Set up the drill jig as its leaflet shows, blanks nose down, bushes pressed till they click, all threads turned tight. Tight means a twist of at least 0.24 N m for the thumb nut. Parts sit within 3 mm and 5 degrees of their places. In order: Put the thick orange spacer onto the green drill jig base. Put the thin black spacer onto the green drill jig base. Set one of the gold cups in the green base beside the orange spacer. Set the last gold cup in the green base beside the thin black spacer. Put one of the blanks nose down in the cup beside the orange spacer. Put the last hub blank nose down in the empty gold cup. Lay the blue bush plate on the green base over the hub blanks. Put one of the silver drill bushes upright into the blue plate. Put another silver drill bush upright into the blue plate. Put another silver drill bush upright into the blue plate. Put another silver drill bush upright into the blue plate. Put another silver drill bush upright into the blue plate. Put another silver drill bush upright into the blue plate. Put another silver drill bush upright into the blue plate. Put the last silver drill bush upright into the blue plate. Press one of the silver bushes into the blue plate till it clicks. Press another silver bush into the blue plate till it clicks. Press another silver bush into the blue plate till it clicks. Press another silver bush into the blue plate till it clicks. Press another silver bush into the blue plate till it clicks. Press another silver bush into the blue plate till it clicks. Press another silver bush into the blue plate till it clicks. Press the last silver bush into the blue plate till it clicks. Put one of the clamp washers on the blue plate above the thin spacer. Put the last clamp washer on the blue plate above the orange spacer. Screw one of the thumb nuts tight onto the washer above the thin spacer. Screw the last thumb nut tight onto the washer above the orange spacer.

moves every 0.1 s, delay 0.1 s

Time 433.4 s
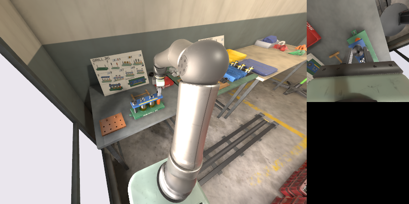C546 R511622388500600500486500401033e527530305 E478546

R499501500500558500500
R499501501500556500500
R499501501500546500500
R499501501500533500500
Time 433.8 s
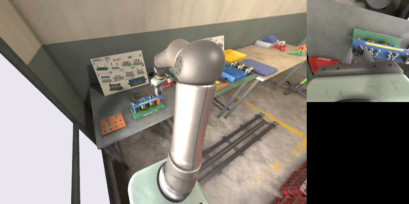C546 R511622387500600500419500442033e525529305 E478546

R499501501500518500500
hold
hold
R499501501500499500510
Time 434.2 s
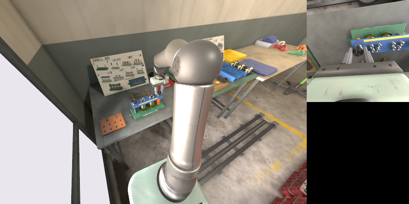C546 R511622387500600500410500456033e525529305 E478546

hold
hold
hold
R500499500500498500500
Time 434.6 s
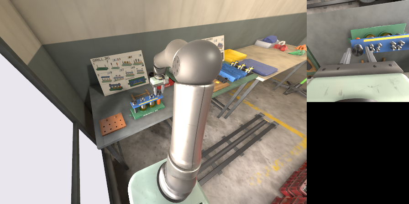C546 R511622388500600500410500455043e525530305 E478546

R500500500500486500500
R501500500500472500500
R500500500500459501500
R500500500500450501500
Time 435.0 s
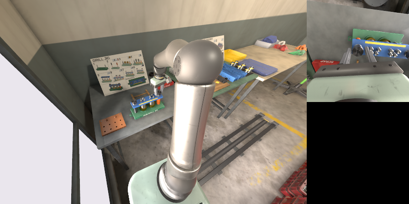C546 R511622388500600500434500424043e526530305 E478546

R500500500500446500500
R500500500500445500500e509500501
R500500500500445500500
R501500500500445500500
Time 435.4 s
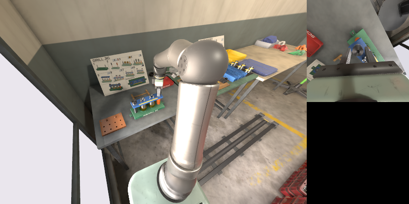C546 R511622388500600500512500401043e529530306 E478546

R500501500500445500500
R500501500500445500500
R500500500500445500500
R500500500500446500500
